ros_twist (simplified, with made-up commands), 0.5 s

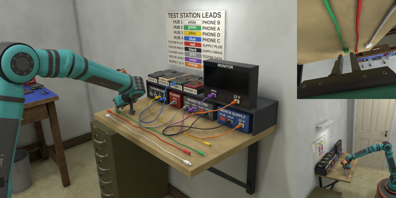R 792 285 30, 5 76 -64, -100 7 0, 22. Camera 67 -878 535, 59 74 -33, 77 -64 -7

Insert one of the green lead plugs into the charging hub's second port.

twist: {linear: {x: 0.000, y: 0.000, z: -0.015}, angular: {x: 0.00, y: 0.00, z: 0.00}}
gripper: {position: 0.022}
